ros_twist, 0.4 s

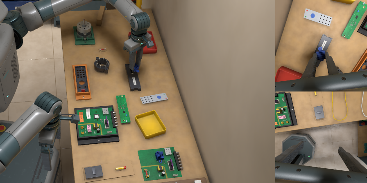R 394 -343 951, 0 0 -100, 0 -100 0, 128. L 635 237 883, 0 0 -100, -64 -77 0, 29. Camera 670 -1150 2207, 0 68 -73, 99 11 10

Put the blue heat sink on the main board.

right_twist: {linear: {x: 0.000, y: -0.001, z: 0.000}, angular: {x: 0.00, y: 0.00, z: 0.00}}
right_gripper: {position: 0.128}
left_twist: {linear: {x: -0.099, y: -0.207, z: 0.001}, angular: {x: 0.01, y: -0.01, z: -0.43}}
left_gripper: {position: 0.000}
